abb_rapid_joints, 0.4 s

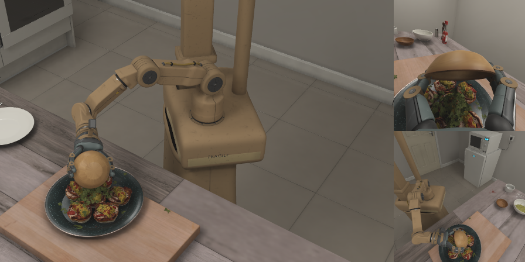R joints 73 61 61 66 89 -74, 402 -382 1058, 99 5 -11, 8 -96 27, 88, tips 0 -52 123, 10 49 123, -10 52 123. Torso joints 449. Camera 1475 -335 2050, -76 16 -63, 19 98 3
MoveAbsJ [73.3,61.5,61.1,65.8,88.9,-73.8], vmax, fine, tool0;
g_MoveTo 88.3;
Set_thumb [0.0,-52.4,122.6];
Set_index [9.7,48.9,123.1];
Set_middle [-9.7,51.7,123.1];
Set_torso [449.2];

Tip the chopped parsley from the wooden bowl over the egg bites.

MoveAbsJ [73.9,63.5,61.0,67.8,92.1,-76.5], vmax, fine, tool0;
g_MoveTo 73.6;
Set_thumb [0.0,-33.5,124.8];
Set_index [9.7,35.6,124.6];
Set_middle [-9.7,35.1,124.6];
